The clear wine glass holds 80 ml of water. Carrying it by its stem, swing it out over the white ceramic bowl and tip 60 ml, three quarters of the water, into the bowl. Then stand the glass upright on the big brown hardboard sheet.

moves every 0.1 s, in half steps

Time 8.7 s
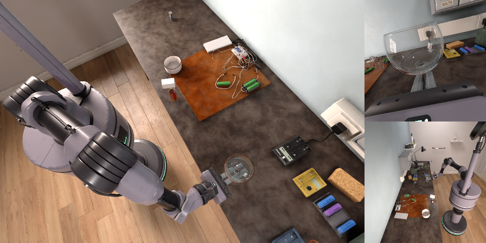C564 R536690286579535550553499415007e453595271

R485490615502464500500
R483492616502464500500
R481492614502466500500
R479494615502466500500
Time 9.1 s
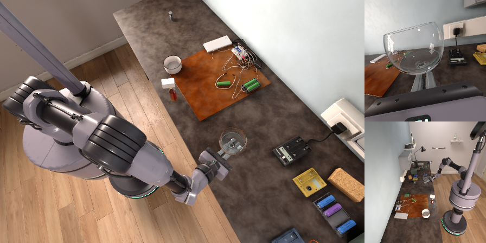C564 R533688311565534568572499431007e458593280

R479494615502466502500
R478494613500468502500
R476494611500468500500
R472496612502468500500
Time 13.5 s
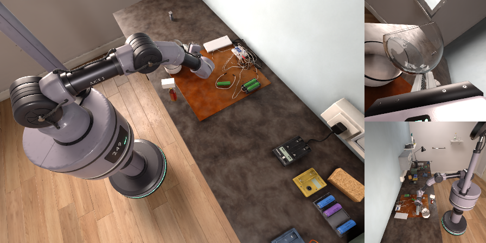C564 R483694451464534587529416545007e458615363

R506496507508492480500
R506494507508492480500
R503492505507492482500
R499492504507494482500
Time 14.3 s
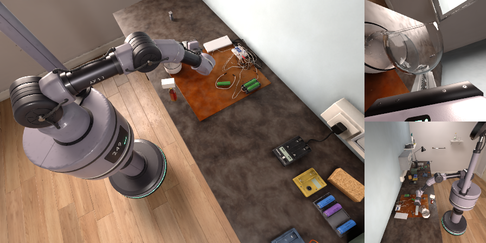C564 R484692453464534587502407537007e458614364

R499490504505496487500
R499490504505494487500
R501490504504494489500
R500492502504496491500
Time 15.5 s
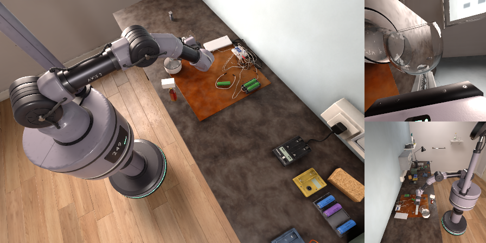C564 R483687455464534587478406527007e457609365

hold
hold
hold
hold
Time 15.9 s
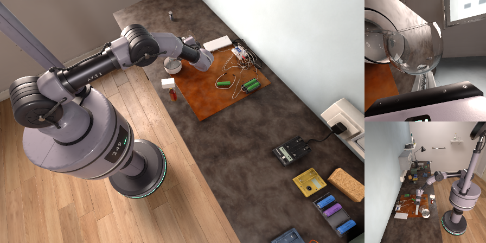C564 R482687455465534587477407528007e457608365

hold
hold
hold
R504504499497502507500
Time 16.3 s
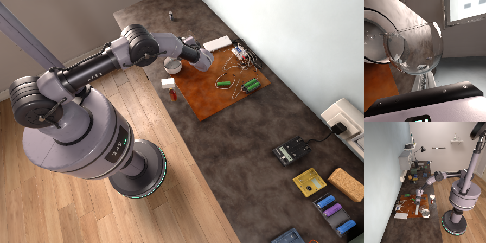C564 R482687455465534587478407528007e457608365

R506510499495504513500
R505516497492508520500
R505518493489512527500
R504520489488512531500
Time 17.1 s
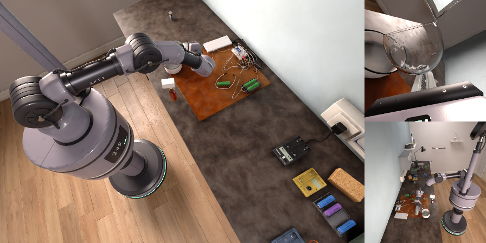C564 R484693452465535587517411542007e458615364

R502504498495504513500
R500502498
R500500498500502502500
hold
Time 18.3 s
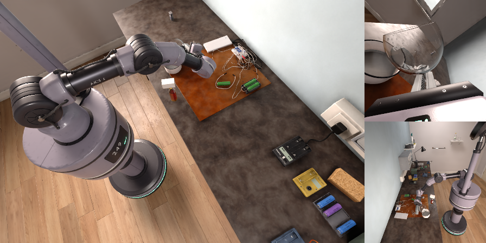C564 R485693450465534587534418546007e458615363

R510494482486512530500
R510496482486512531500
R510496482486512531500
R512498481488512531500
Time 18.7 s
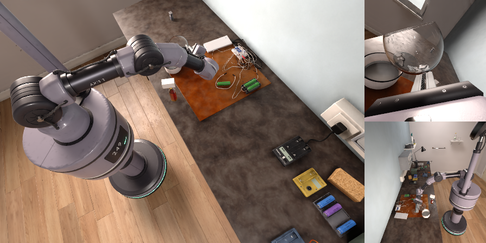C564 R487692446465535587556433549007e460614360

R512500479488512531500
R512502479486512531500
R512502479486512531500
R514504477488512531500
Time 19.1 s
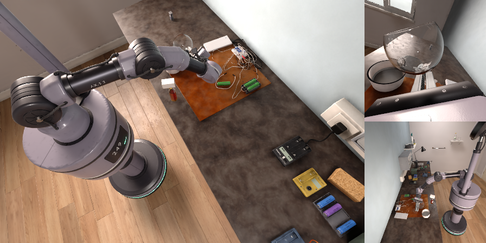C564 R490693442464535587574454549007e461615357

R516504476488512531500
R514506479486512531500
R514508479486512531500
R514508477488512531500
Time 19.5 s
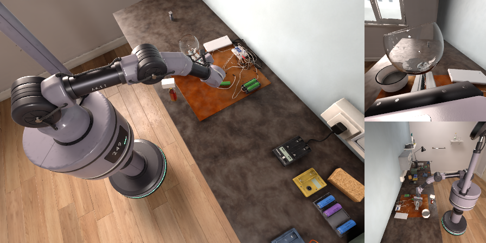C564 R493694436464535587587479545007e462618354

R514512479490512529500
R512514481489512525500
R509520484492510520500
R506522489495506513500
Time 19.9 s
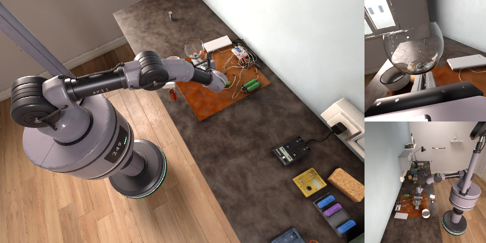C564 R496698433464534587592498539007e463622351

R505520495497502507500
R502516500
R500512500
R500506500500502500500
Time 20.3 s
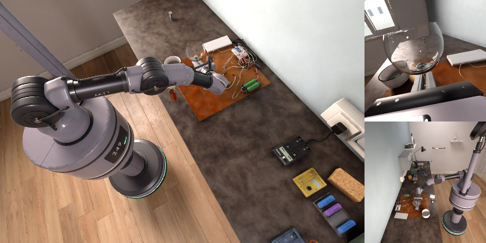C564 R496701432464534587592500538007e462628350

hold
hold
hold
hold
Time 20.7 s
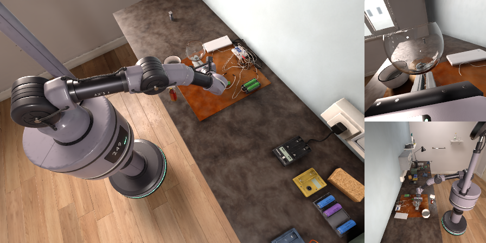C564 R496701432465534587593500538007e462628350

hold
hold
R500502500500500500540
R500502500500500500540
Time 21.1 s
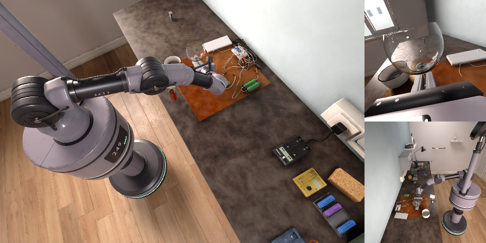C564 R496701432465534587593500538007e462628350

R500502500500500500540
R500502500500500500540
R500500500500500500526
hold
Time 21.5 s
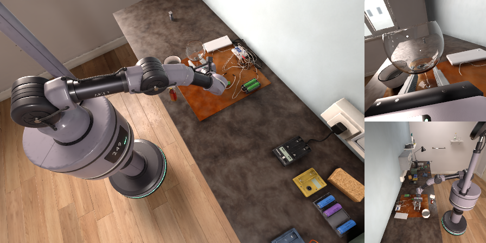C564 R496701432465534587593500538047e462628350

R502500498
R504498491
R508496478
R517494462
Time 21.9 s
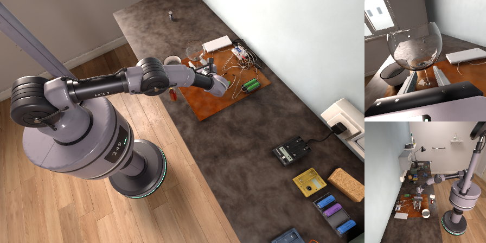C564 R497701429465534587593500537050e463627349

R524490446
R529482431
R531474424
R529468425
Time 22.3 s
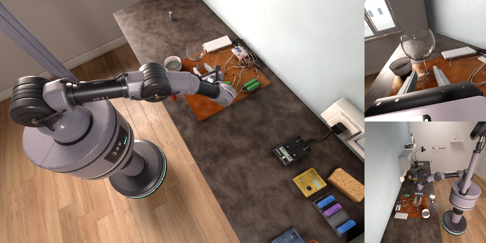C564 R504697414465534587593500537050e466625341

R527466431
R523466444
R518472458
R511480473
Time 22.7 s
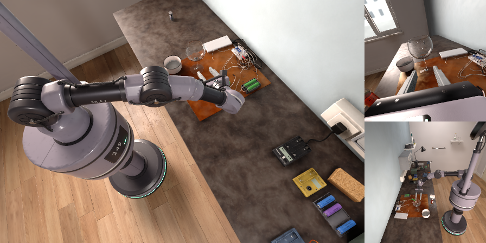C564 R508690402465534587593500537050e468620334

R505488485
R503494493
hold
hold
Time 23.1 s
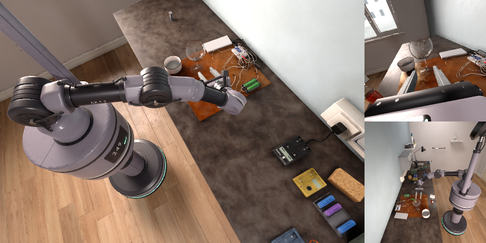C564 R509689401465534587593500538050e468620332

hold
hold
hold
hold
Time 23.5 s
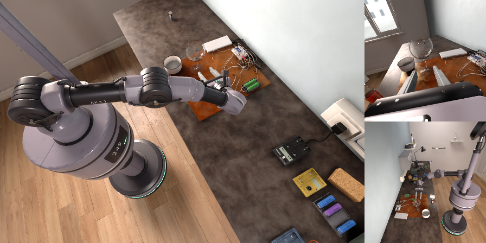C564 R509689401465534587593500538050e468620332

hold
hold
hold
hold
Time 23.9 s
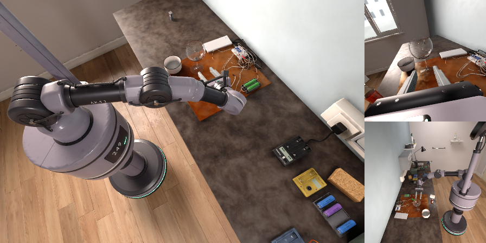C564 R509689401465534587593500538050e468620332

hold
hold
hold
hold
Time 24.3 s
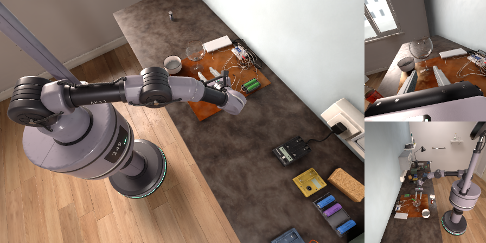C564 R509689401465534587593500538050e468620332

done
